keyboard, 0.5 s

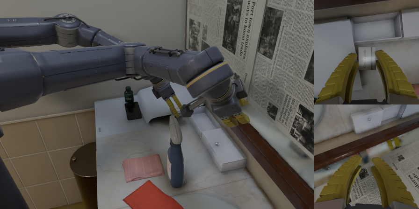R 203 364 512, 51 73 46, -9 -49 87, 27. L 68 563 837, 45 89 11, 23 0 -97, 48. Camera 647, -2 54 84, 100 4 0

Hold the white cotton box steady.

R> a3 f19 w25 k14 q14 l6 x1 L> d2 w2 x2
